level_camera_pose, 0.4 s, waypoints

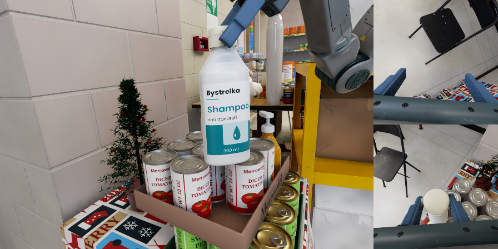R 59 -41 342, -65 76 -10, -17 -1 99, 46. L 88 29 -299, -56 82 -3, -52 -33 79, 110. Camera 430, -2 25 97, 100 8 0
R515490336435576490483499599046 L522507175444582497448467579110

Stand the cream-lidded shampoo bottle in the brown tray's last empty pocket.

R515512336435575490483499599041 L522507175443582497448467579110
